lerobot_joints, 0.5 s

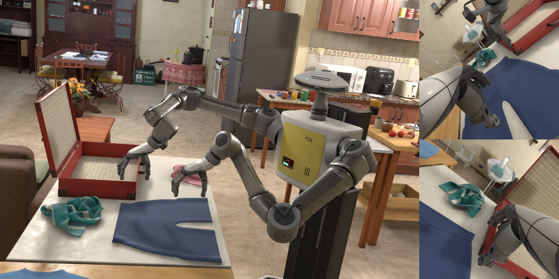R joints 77 74 -75 98 -120 73 -103, 663 -357 125, 0 0 -100, 87 -50 0, 83, tips 11 4 135, 25 102 136, 6 105 136, -11 104 131. L joints 60 13 -54 116 33 -101 58, 551 -122 139, 1 0 -100, -87 50 -1, 83, tips 11 -4 134, 25 -102 136, 6 -104 135, -11 -104 131. Torso joints 630. Base. Camera 1338 996 762, -58 -76 -29, -81 57 11
{"right_j1.pos": 77.1, "right_j2.pos": 74.3, "right_j3.pos": -75.0, "right_j4.pos": 98.3, "right_j5.pos": -119.7, "right_j6.pos": 72.9, "right_j7.pos": -102.8, "right_grip.pos": 80, "right_thumb_x.pos": 10.9, "right_thumb_y.pos": 4.5, "right_thumb_z.pos": 134.9, "right_index_x.pos": 24.6, "right_index_y.pos": 101.8, "right_index_z.pos": 136.4, "right_middle_x.pos": 6.4, "right_middle_y.pos": 104.7, "right_middle_z.pos": 135.8, "right_ring_x.pos": -11.3, "right_ring_y.pos": 104.0, "right_ring_z.pos": 131.2, "left_j1.pos": 60.3, "left_j2.pos": 13.4, "left_j3.pos": -54.0, "left_j4.pos": 115.9, "left_j5.pos": 32.7, "left_j6.pos": -100.9, "left_j7.pos": 58.0, "left_grip.pos": 80, "left_thumb_x.pos": 10.8, "left_thumb_y.pos": -3.5, "left_thumb_z.pos": 134.4, "left_index_x.pos": 24.7, "left_index_y.pos": -101.7, "left_index_z.pos": 136.0, "left_middle_x.pos": 6.4, "left_middle_y.pos": -103.7, "left_middle_z.pos": 135.2, "left_ring_x.pos": -11.2, "left_ring_y.pos": -104.2, "left_ring_z.pos": 131.2, "t1.pos": 629.6, "forward.pos": 0.0, "left.pos": 0.0, "turn_left.pos": 0.0}

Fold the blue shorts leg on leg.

{"right_j1.pos": 76.9, "right_j2.pos": 72.2, "right_j3.pos": -75.3, "right_j4.pos": 96.6, "right_j5.pos": -120.3, "right_j6.pos": 72.4, "right_j7.pos": -103.2, "right_grip.pos": 77, "right_thumb_x.pos": 10.7, "right_thumb_y.pos": 3.0, "right_thumb_z.pos": 133.6, "right_index_x.pos": 24.6, "right_index_y.pos": 98.7, "right_index_z.pos": 135.0, "right_middle_x.pos": 6.4, "right_middle_y.pos": 99.3, "right_middle_z.pos": 135.5, "right_ring_x.pos": -11.3, "right_ring_y.pos": 99.6, "right_ring_z.pos": 131.2, "left_j1.pos": 73.3, "left_j2.pos": 11.2, "left_j3.pos": -69.6, "left_j4.pos": 117.5, "left_j5.pos": 38.2, "left_j6.pos": -97.3, "left_j7.pos": 80.4, "left_grip.pos": 77, "left_thumb_x.pos": 10.5, "left_thumb_y.pos": -3.5, "left_thumb_z.pos": 134.1, "left_index_x.pos": 24.7, "left_index_y.pos": -98.8, "left_index_z.pos": 135.9, "left_middle_x.pos": 6.4, "left_middle_y.pos": -99.1, "left_middle_z.pos": 135.2, "left_ring_x.pos": -11.2, "left_ring_y.pos": -99.6, "left_ring_z.pos": 131.2, "t1.pos": 629.0, "forward.pos": 0.0, "left.pos": 0.0, "turn_left.pos": 0.0}
